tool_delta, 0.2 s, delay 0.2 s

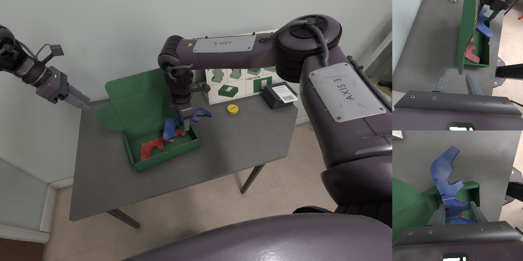R -48 524 438, 0 100 -1, 38 -1 -93, 58. L -364 406 418, 44 89 12, 44 -10 -89, 40. Base. Head -17 53. Camera 649, 0 80 60, 100 0 0

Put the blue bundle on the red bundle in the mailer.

R395489505501500493487 L500500499500500500500 B500500500
